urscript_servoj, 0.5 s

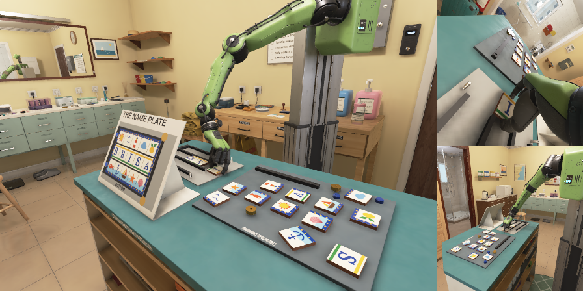R joints -52 59 57 36 32, 124 -610 21, 10 -25 -96, 93 38 0, 33, tips 15 15 124, 15 80 125, 6 45 63, -10 43 55. Torso joints 907. Base. Camera 866 -839 367, -90 29 -32, 32 95 -3
servoj([-0.8998, 1.0257, 0.9862, 0.6203, 0.5565])
rq_move(167)
set_thumb([0.015, 0.015, 0.124])
set_index([0.015, 0.080, 0.125])
set_middle([0.006, 0.045, 0.063])
set_ring([-0.010, 0.043, 0.055])
set_torso([0.907])
set_base([0.000, 0.000, 0.0000])

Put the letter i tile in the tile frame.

servoj([-0.8988, 1.0255, 0.9860, 0.6217, 0.5570])
rq_move(153)
set_thumb([0.015, 0.011, 0.124])
set_index([0.015, 0.084, 0.125])
set_ring([-0.010, 0.043, 0.056])
set_base([0.000, 0.000, -0.0003])
